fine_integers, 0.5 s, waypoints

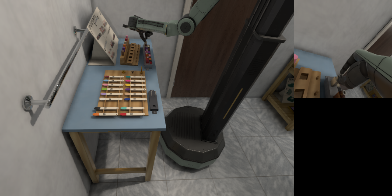R 536 -299 858, -12 -32 -94, -34 -88 34, 2, tips 20 40 149, 22 70 150, 8 53 88, -14 48 78. Base. Camera 328 938 1415, 9 -71 -69, -98 -18 6
53602,-29880,85842,27489,-5119,-820,230,1955,4011,14896,2179,7017,15030,801,5285,8785,-1361,4846,7784,0,0,0

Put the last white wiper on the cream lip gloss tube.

53536,-29788,85444,27512,-5121,-859,85,1970,4147,14870,2222,6893,14959,798,5283,8775,-1362,4843,7829,13,0,4
